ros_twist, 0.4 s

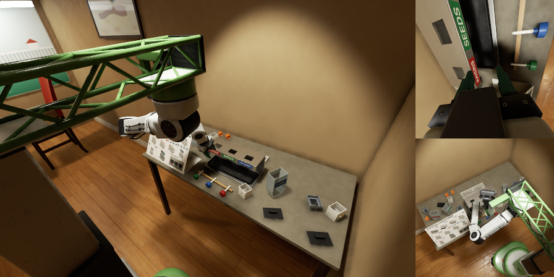R 660 155 177, 43 0 -90, -90 0 -43, 52. Base. Camera -32 -439 890, 62 55 -55, 62 -78 -8

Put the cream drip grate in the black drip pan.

twist: {linear: {x: 0.117, y: -0.057, z: 0.039}, angular: {x: 0.11, y: 0.11, z: -0.43}}
gripper: {position: 0.052}
cmd_vel: {linear: {x: 0.000, y: 0.000}, angular: {z: 0.000}}
